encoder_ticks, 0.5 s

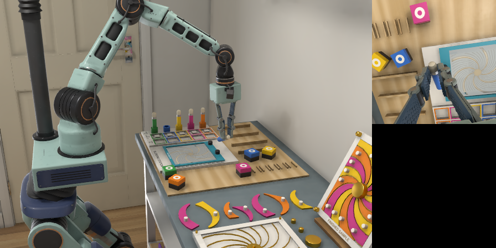R joints -41 38 -49 98 30 56 65, 541 37 115, 4 -4 -100, -99 -11 -3, 17. Torso joints 304. Base. Camera -2 -1375 747, 25 90 -37, 96 -27 0
1581,2478,1492,3169,2395,2686,2791,17,304,0,0,2048

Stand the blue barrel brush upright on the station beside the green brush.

1140,2561,1349,3203,2178,2695,3138,13,305,0,0,2048
